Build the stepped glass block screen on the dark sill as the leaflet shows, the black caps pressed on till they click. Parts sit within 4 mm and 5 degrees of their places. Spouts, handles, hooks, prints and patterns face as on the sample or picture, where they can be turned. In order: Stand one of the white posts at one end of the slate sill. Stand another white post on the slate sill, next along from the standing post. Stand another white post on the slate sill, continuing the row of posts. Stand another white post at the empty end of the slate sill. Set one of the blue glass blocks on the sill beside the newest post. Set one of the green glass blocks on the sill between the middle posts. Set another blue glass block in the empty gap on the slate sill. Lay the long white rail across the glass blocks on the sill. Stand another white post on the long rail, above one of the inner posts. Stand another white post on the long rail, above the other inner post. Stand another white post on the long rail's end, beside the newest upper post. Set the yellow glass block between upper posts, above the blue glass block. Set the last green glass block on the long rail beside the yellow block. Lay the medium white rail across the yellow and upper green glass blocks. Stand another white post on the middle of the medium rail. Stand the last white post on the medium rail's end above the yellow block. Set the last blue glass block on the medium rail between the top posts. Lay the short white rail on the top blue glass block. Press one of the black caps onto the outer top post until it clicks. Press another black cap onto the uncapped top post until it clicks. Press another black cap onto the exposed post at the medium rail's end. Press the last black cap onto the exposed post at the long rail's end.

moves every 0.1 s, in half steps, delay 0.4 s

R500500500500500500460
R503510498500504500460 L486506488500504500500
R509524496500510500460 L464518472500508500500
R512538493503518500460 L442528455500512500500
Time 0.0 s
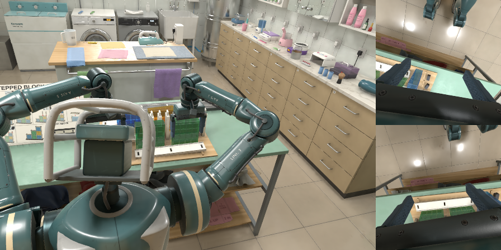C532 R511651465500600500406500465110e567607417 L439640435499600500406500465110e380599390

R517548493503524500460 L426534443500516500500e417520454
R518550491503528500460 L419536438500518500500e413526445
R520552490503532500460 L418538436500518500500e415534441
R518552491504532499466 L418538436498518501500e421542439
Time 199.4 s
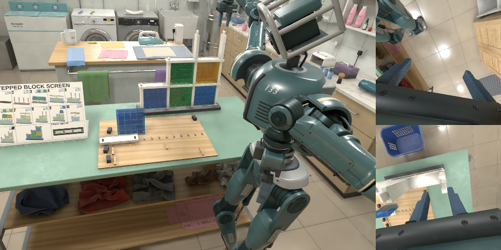C532 R557584649496599512595500530038e588557578 L559625373500600500465500407110e613593326

R432546431501476502500
R433548433500476503500e509520508
R430550432498474501500e499522513
R431550437500472500500
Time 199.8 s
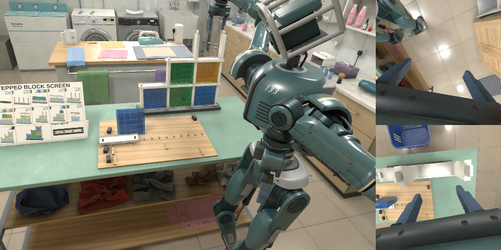C532 R544588635494599512590500543072e596557576 L559625373500600500465500407110e613593326

R430552435501472502500
R432552438500472503500
R431554439498470501500
R429556441500470500500
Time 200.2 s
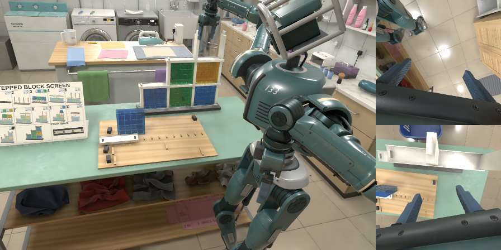C532 R529598619491599512581500559072e598560577 L559625373500600500465500407110e613593326

R429556443501470502500
R429556443501470502500
R429556443500470503500e445532523
R428556446500470503500e442538523
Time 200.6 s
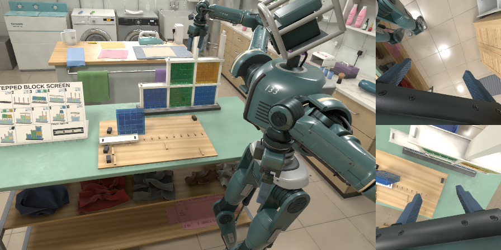C532 R514610605488599510566501575072e593564581 L559625373500600500465500407110e613593326

R427558447501470502500
R428560449501470502500
R427558452500470503500
R424560451500470503500
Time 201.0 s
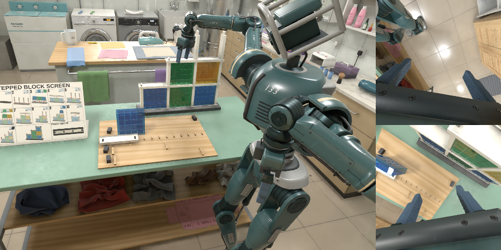C532 R499621592485599507547501588072e582569585 L559625373500600500465500407110e613593326

R424560451501472502500
R426562453501472502500
R427562454500474503500
R427560454500474503500
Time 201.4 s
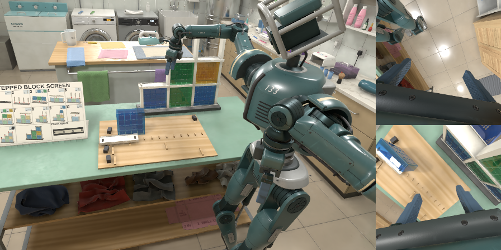C532 R483634580482598504526501597072e567578589 L559625373500600500465500407110e614593326

R425560456501474502500
R424562454501476502500
R427560454500478503500e432562455
R428560456500480503500e433550450
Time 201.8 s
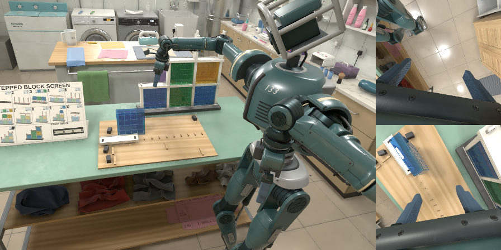C532 R466647569480598500504500600072e550595588 L559625373500600500465500407110e614593326

R430556459501482502500e437544445
R437550462501484502500e444532447
R453538473500490503500e458520459
R471524484500494503500
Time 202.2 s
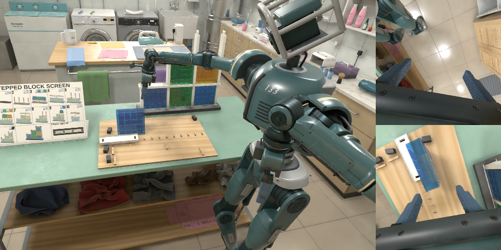C532 R450660558479598497485500599072e534613579 L559625373500600500465500407110e613593326

R487510492
R497502500500500500500
hold
hold
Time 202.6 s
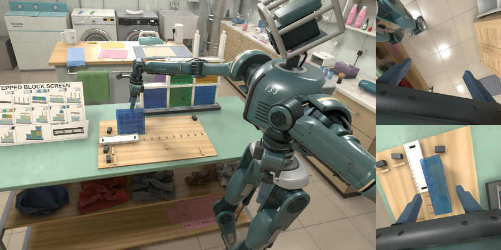C532 R436670550479598495474500596072e523620568 L559625373500600500465500407110e613593326

R500516500
R503532500
R503544500
R500548500
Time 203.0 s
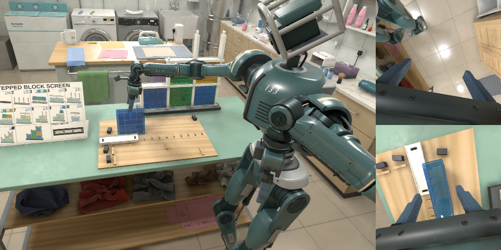C532 R435671549478597494473500596072e521621566 L559625373500600500465500407110e613593326

R500542500
R500530500500500500460
R500516500500500500460
R500508500500500500460
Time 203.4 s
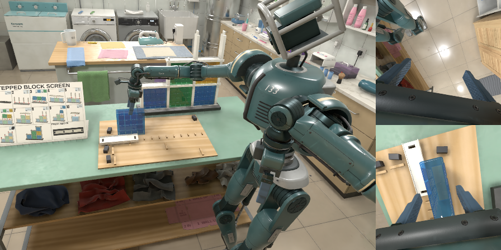C532 R435677549479597494473500596072e522623565 L559625373500600500465500407110e613593326

R500502500500500500460
R500500500500500500460
R500498500500500500490
R500498500500500500490
